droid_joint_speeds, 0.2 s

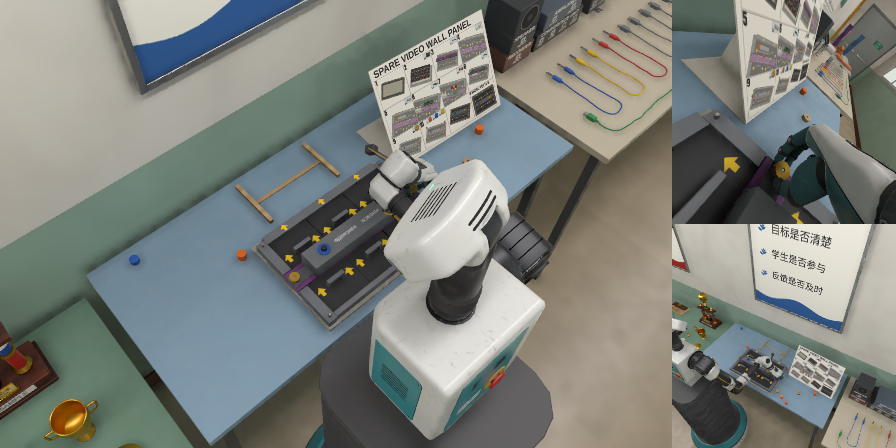R joints 12 17 81 -20 -85 80, 435 -453 53, 1 0 -100, 15 -99 0, 17, tips 11 30 124, 24 61 126, 6 63 125, -10 40 62, -21 40 55. Torso joints 437. Base. Camera -202 369 1367, 43 -37 -82, -66 -75 -1

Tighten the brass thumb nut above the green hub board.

[0.73, -0.18, -0.97, -0.18, -0.89, 1.56, 0.99, 0.010, 0.027, -0.018, -0.001, -0.012, -0.009, 0.002, -0.019, -0.012, 0.000, 0.000, -0.013, 0.000, 0.000, 0.000, 0.000, 0.000, 0.000, 0.00]
